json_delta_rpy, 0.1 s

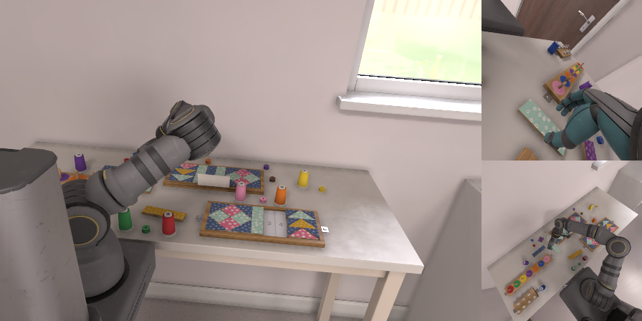R 455 -2 48, 0 0 -100, -7 100 0, 40, tips 13 13 104, 20 65 105, 6 66 106. Base. Camera -431 -306 567, 89 2 -46, 6 -100 7

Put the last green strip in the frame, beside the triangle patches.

{}
